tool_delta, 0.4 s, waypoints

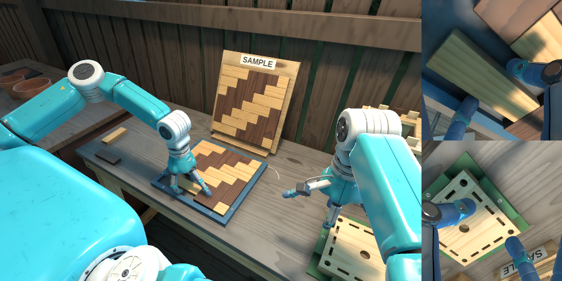R 235 438 310, 0 100 0, 48 0 87, 43, tips 0 -28 123, 93 0 112, 0 28 123, -94 0 110. L -97 563 519, 6 100 -4, 57 0 82, 41, tips 0 27 123, 87 0 116, 0 -28 123, -87 0 116. Base. Camera 588, -2 60 80, 100 4 0

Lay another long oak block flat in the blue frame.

R500500500500500500499t500500500i503500497m500501500r498500498 L501502491480500502501t500500500i509500493m500500500r492500494 B500500500
